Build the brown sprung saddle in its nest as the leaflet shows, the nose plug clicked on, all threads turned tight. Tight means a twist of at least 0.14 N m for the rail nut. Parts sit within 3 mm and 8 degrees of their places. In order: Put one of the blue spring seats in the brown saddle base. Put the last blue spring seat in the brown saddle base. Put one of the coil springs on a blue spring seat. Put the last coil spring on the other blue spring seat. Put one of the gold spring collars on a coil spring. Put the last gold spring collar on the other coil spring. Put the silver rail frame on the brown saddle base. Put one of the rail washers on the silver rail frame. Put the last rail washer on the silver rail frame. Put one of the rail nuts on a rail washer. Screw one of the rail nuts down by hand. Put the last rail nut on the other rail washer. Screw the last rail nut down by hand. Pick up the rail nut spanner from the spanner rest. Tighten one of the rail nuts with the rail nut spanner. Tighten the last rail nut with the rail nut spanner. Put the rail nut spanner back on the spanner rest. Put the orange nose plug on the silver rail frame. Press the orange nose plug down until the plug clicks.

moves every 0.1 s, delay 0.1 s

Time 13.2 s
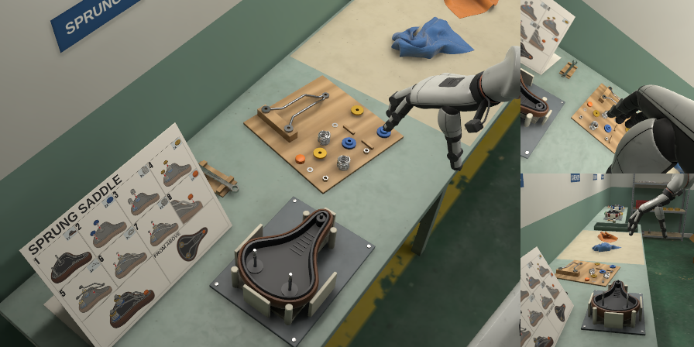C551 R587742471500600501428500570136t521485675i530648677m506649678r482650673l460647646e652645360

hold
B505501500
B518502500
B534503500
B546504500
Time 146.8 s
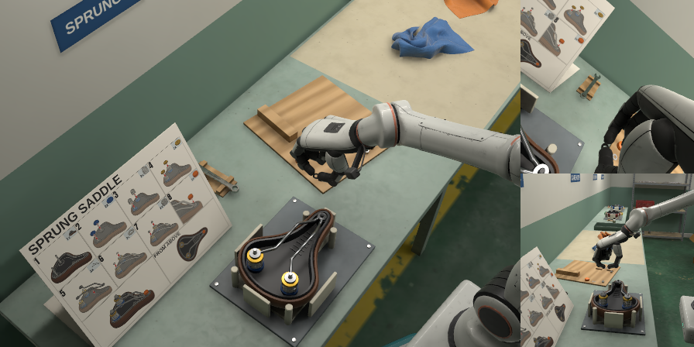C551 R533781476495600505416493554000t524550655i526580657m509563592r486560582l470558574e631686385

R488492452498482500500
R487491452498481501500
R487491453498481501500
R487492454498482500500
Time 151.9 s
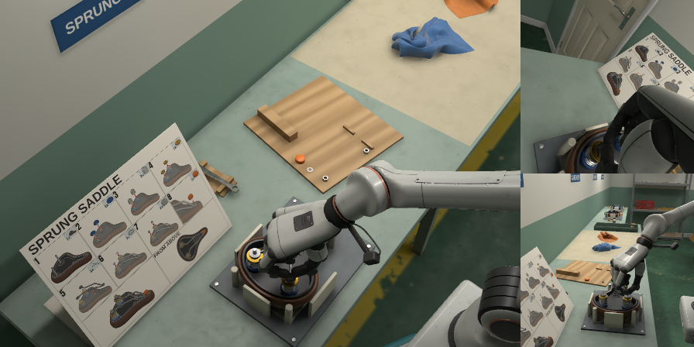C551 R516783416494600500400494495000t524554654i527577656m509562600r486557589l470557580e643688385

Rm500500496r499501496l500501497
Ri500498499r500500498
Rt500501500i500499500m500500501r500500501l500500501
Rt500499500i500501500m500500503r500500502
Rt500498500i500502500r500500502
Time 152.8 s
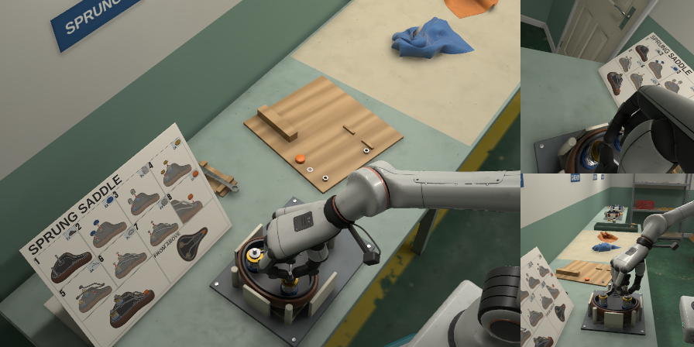C551 R516783416494600500400494495000t524551654i527580656m509562599r486557587l470557579e643688385

Rm500500503l500500502
Ri499502500m500500503r499500503l500500502
Rm500500503r499500503l500500502
Rm500500503r500500503l500500502
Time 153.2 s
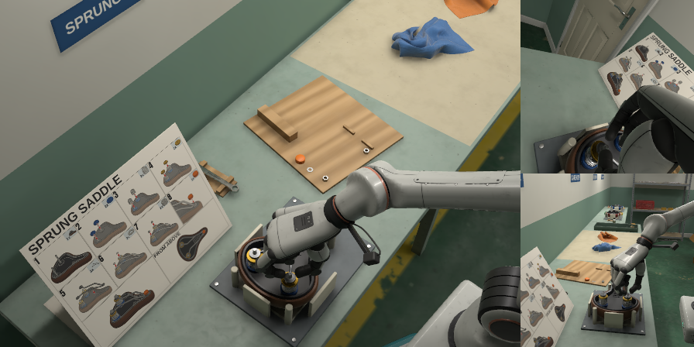C551 R516783416494600500400494495006t524546654i525586656m509562603r486557592l469557582e643688385

Rr500500502l501500502
Rl501499501
Rl501499501
R501498501
R501491501
R501483502l500500501
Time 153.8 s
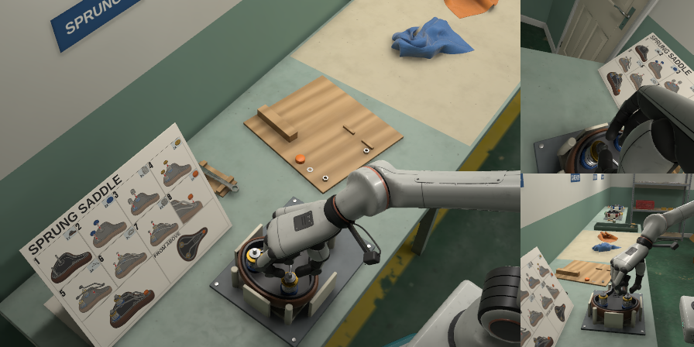C551 R516781416494600500400494495006t524546654i525587656m509561605r486557594l470556584e644688385

R502475510
R504472521500501500500
R507484536500502500500
R509500547500503499500
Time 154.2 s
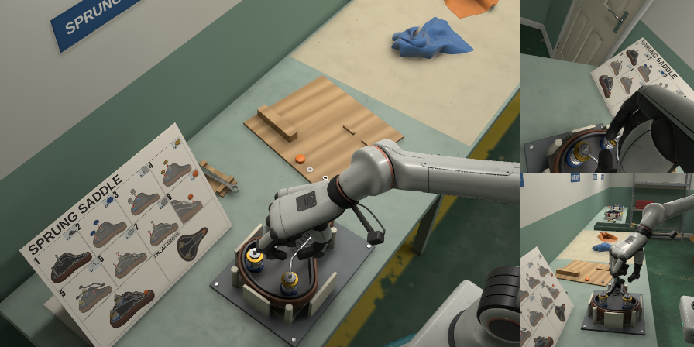C551 R518772425493600500400493496006t524546654i525587656m509561605r486557594l469556585e644688382

R509509553500503499500
R509510553500503500500
R510511553500503500500
R510511553500503499500
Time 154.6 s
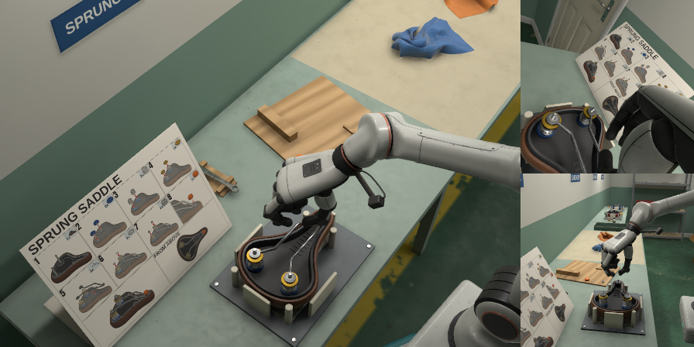C551 R522776448493600499400493500006t524546654i525587656m509561605r486557594l469556585e632686385

R509512552501503499500
R509513552501503500500
R510514551501503500500
R510514552501503500500
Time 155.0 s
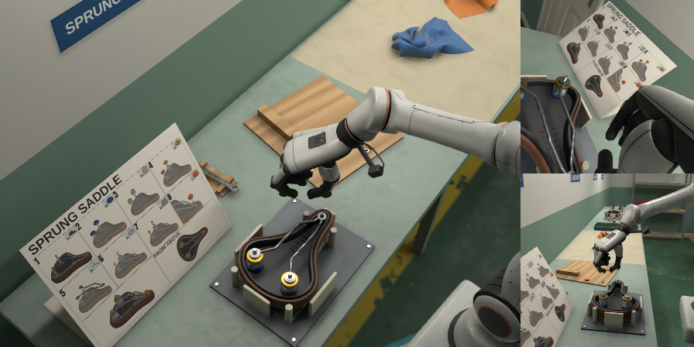C551 R526780467494600499400494504006t524546654i525587656m509561605r486557594l469556585e624685393

R510514551501504500500
R509513550501504500500
R509513551502503499500
R509514550502502499500
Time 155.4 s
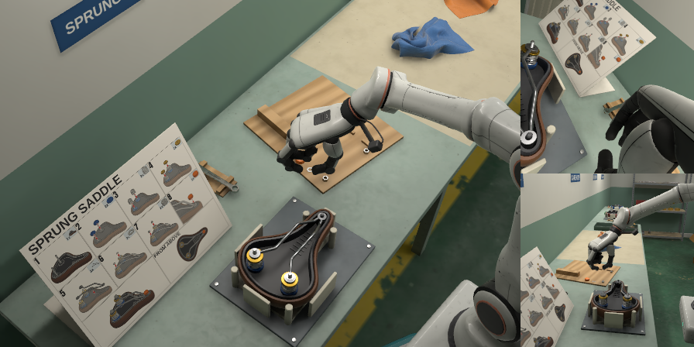C551 R530787490494600499401494509006t524546654i525587656m509561605r486557594l469556585e616687407

R508515545501502500500
R507516540
R505517525
R502516510
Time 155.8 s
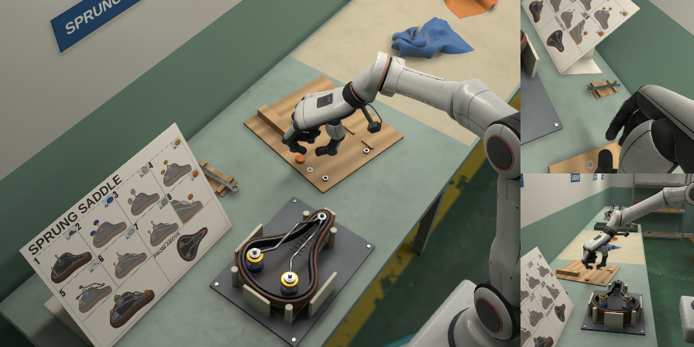C551 R534795510494600499401494511006t524546654i525587656m509561605r486557594l469556585e610692425

R501509502
hold
hold
hold
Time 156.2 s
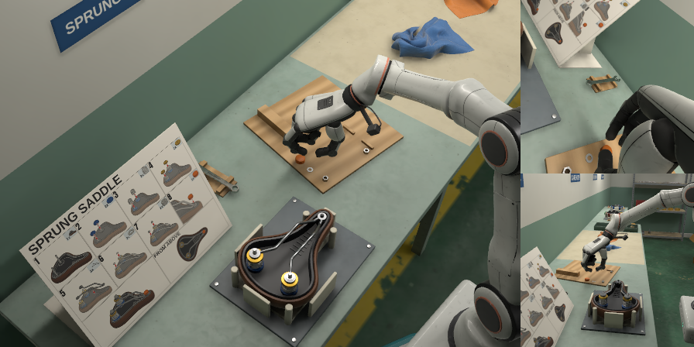C551 R534797511494600500401494511006t524546654i525587656m509561605r486557594l469556585e609692426

hold
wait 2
R500499498
hold
hold
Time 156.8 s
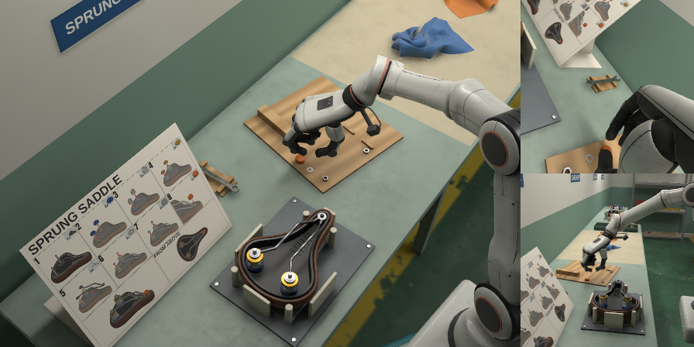C551 R534797510494600501401494511006t524546654i525587656m509561605r486557594l469556585e609692425

hold
R501504499
R501511500
R502518500
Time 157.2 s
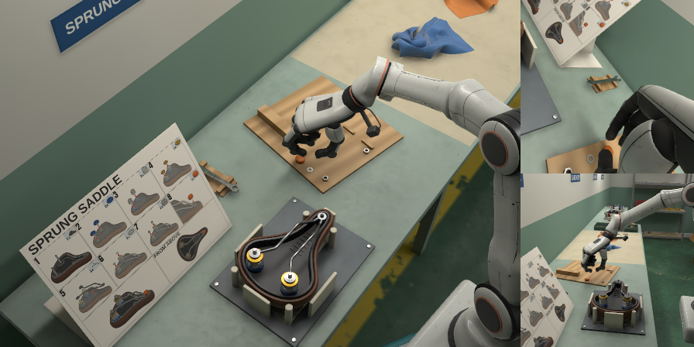C551 R534799510494600500401494511006t524546654i525587656m509561605r486557594l469556585e609692426

R501522500
R501523499
R501521499
R501514499
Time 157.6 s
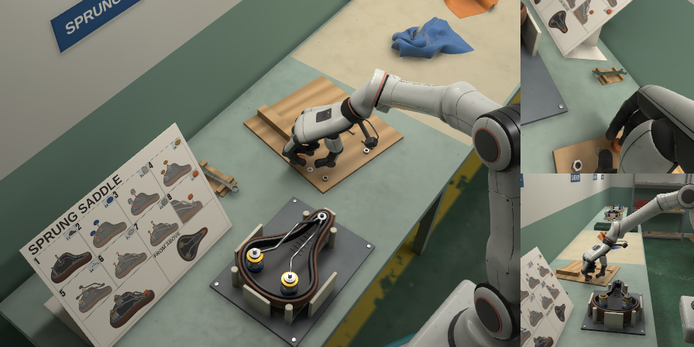C551 R534810510494600500401494511006t524546654i525587656m509561605r486557594l469556585e607695430

R500509500
hold
R500500499
Rt500500501
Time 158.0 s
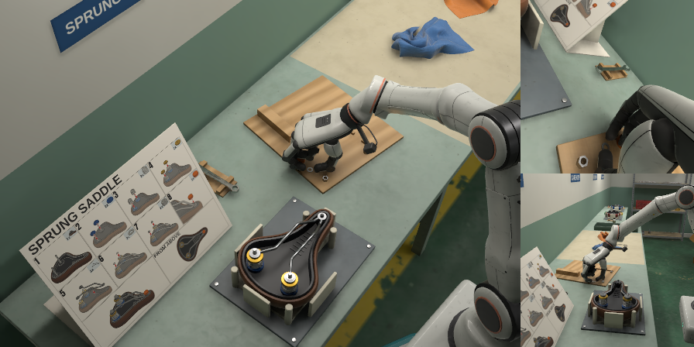C551 R534812510494600500401494511006t524547654i525587656m509561605r486557594l469556585e607695431

hold
hold
R501500499
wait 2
Rt501499501
hold
Rt501498501
Rt500498501
hold
Rt500502501i500498501
Rt500504500i501496500
Rt500504500i501495500
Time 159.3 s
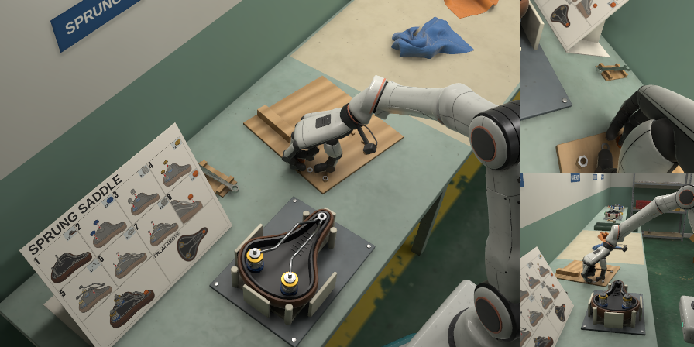C551 R534812510495600501401494511005t525547655i525586657m509561605r486557594l469556585e607695431

Rt500504500i501495500
Rt500503500i500495500
Rt500503500i500495500
Rt500499500i500498500
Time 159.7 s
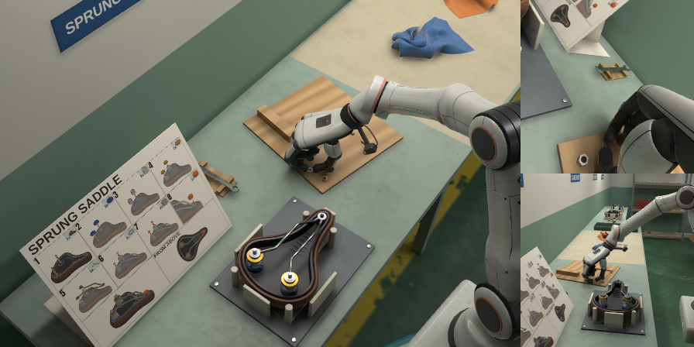C551 R534812510494600500401494511000t525551655i526581657m509562605r486557594l469556585e607695431

Rt500501499i500498499r500500499l501500499
Rt500503498i500497498m500500496r500500496l501500496
R501500500
Rt501505498i501496498m500500495r500500496l501501496
Rm500500495r500500496l501501496
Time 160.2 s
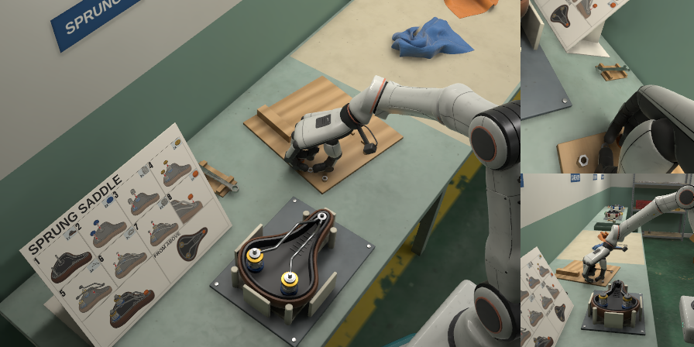C551 R534812510494600500401494511000t524550655i526580657m509562601r486557590l470556581e607695431

Rr500501496
R500498499t500504498m500500496r500501496l500501497
R500492499m500500496r500501496l500501497
R500484499t500504499m500501496l500501497
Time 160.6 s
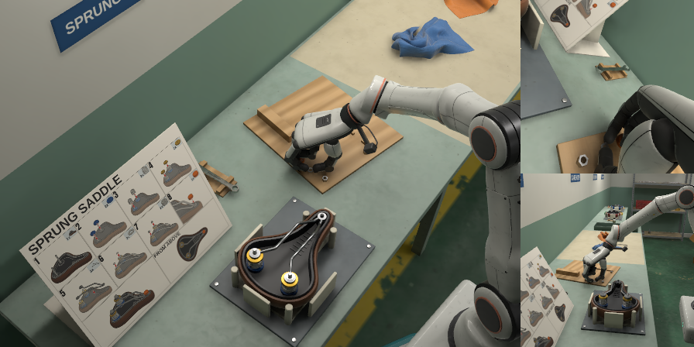C551 R534812510494600500401494511000t525550655i526580657m509562596r486558585l470558577e607695431

R500473497t500503499i500497499m500501499r499502499l500500499
R498465493500501500500m500500501r499501501l500500501
R493462482500504500500m500500502l501499502
R488465469500507500500m500500502r500500502
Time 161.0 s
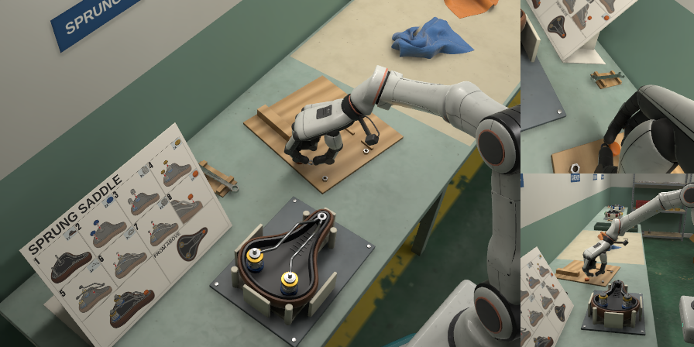C551 R533799508494600501401494512000t524550655i526580657m509562594r486559584l469558576e610691422

R484473459500508500500
R481481454500509500500t500504498i501496498
R481485452500510499500m500500499r500501499l500500499
R481485452500510500500i501495498m500501498r500501498l500501498
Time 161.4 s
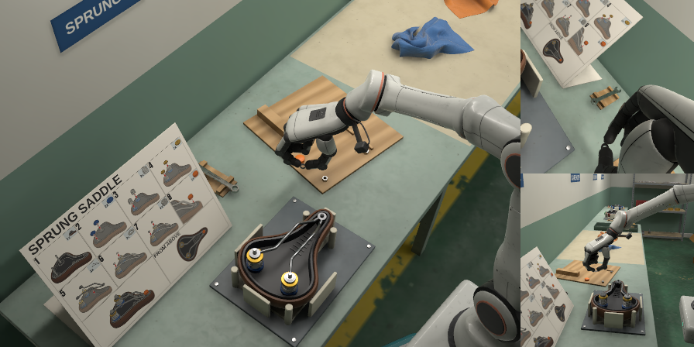C551 R525789490494600502403494526000t524550655i526580657m509562595r486559585l470557577e616686404

R481485453500510500500m500501497r500501497
R481486455500510500500t501505498
R482486457499509500500r500501498l501501499
R484487460499508500500t500502500i500499499m500500499
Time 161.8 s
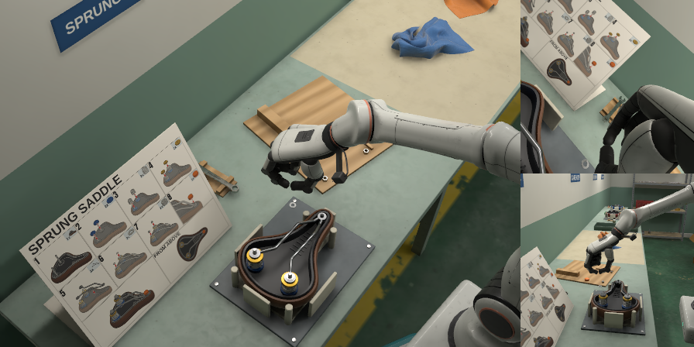C551 R516782470495600503409494540000t525554653i527575655m509563592r486560583l469558575e625685393

R487490469499507501500t500501502i500498502m499499513r500497511l501497510
R494495484t500503502r500497512
R499499496499501500500t500503501i500499501
Rt500501500i500498499
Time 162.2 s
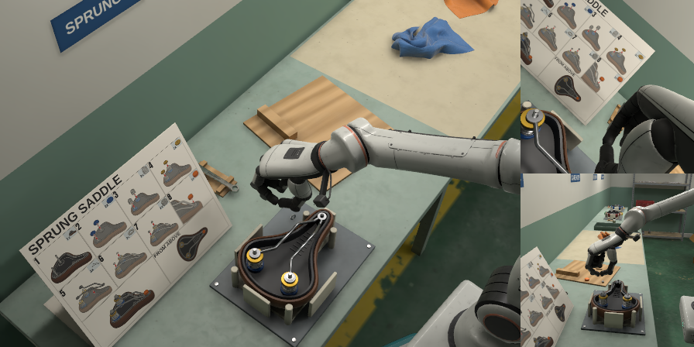C551 R511779459495600504412494547000t525556655i527575658m509562604r486557593l470555584e628685390

Rt500502499i500497498m500500499r500500498l500501498
R501499500500500500500m500500496r500500496l500500497
Rm500500495r500500496l501500496
R502500502500498500500t500501499i500498499m500500497l501500498
